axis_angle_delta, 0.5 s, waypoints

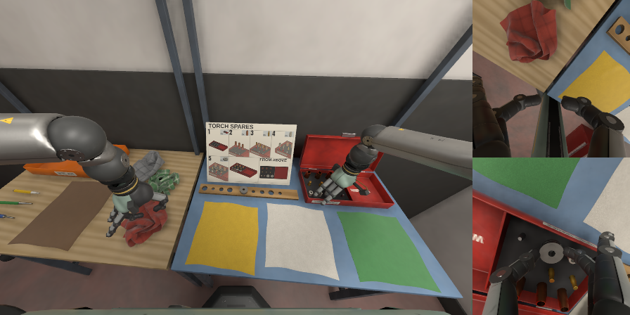R 528 -436 54, -3 3 -100, -43 90 4, 35, tips 0 -27 145, 23 84 143, 0 26 147, -23 78 145. L 362 274 194, 0 1 -100, 44 -90 -1, 28, tips 0 24 129, 23 -102 129, 0 -22 131, -23 -103 129. Base. Head 0 45. Camera 136 -1 671, 70 0 -71, 0 -100 0

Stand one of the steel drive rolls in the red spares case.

right position: 0.0 0.0 -0.6; gripper: 2.0; thumb: 0.0 0.9 -0.2; index: 0.0 0.4 -0.2; middle: 0.0 -1.3 -0.3; ring: 0.0 0.0 0.0
left position: 0.0 0.0 0.0; gripper: 2.8; thumb: 0.0 0.1 0.1; index: 0.0 0.0 0.0; middle: 0.0 0.0 0.0; ring: 0.0 0.0 0.0
base: 0.0 0.0 0.0
